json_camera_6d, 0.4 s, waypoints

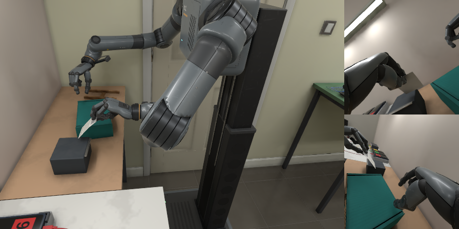R -420 -110 1036, -1 99 13, -46 11 -88, 25, tips 17 17 124, 26 75 125, 6 44 75, -13 40 67. L -282 8 836, -84 49 22, 53 65 54, 0, tips 17 -39 123, 24 -51 125, 6 -53 124, -13 -42 57. Base. Camera 626, 6 -84 -53
{"right": {"position": [-0.420, -0.110, 1.036], "rotation": [0.888, 0.067, -0.455, -0.460, 0.111, -0.881], "gripper": 0.025, "thumb": [0.017, 0.017, 0.124], "index": [0.026, 0.075, 0.125], "middle": [0.006, 0.044, 0.075], "ring": [-0.013, 0.040, 0.067]}, "left": {"position": [-0.282, 0.008, 0.836], "rotation": [-0.122, -0.574, 0.810, 0.526, 0.655, 0.543], "gripper": 0.000, "thumb": [0.017, -0.039, 0.123], "index": [0.024, -0.051, 0.125], "middle": [0.006, -0.053, 0.124], "ring": [-0.013, -0.042, 0.057]}, "base": [0.000, 0.000, 0.000]}

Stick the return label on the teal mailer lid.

{"right": {"position": [-0.420, -0.110, 1.036], "rotation": [0.888, 0.067, -0.455, -0.460, 0.111, -0.881], "gripper": 0.025, "thumb": [0.017, 0.018, 0.124], "index": [0.026, 0.075, 0.125], "middle": [0.006, 0.044, 0.075], "ring": [-0.013, 0.040, 0.067]}, "left": {"position": [-0.328, -0.079, 0.965], "rotation": [-0.222, -0.573, 0.789, 0.583, 0.570, 0.578], "gripper": 0.000, "thumb": [0.018, -0.049, 0.119], "index": [0.023, -0.043, 0.122], "middle": [0.006, -0.049, 0.122], "ring": [-0.013, -0.041, 0.058]}, "base": [0.000, 0.000, 0.000]}
